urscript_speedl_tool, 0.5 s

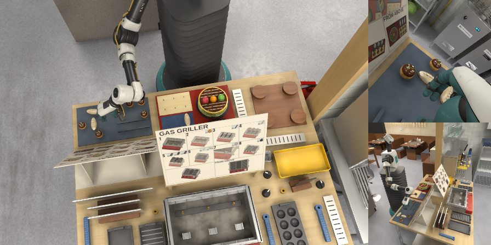R -391 1467 614, 1 100 1, -99 1 -17, 33, tips 15 23 124, 24 71 126, 7 71 125, -10 40 66, -22 39 60. Base. Camera 1538, -2 93 37, 100 2 0

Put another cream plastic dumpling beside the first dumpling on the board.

speedl(in_tool([-0.022, 0.156, 0.003, 0.00, 0.00, 0.00]), a=5)
rq_move(167)
set_thumb([0.000, 0.000, 0.000])
set_index([0.000, 0.000, 0.000])
set_middle([0.000, 0.000, 0.000])
set_ring([0.000, 0.000, 0.000])
set_little([0.000, 0.000, 0.000])
set_base([0.000, 0.000, 0.000])
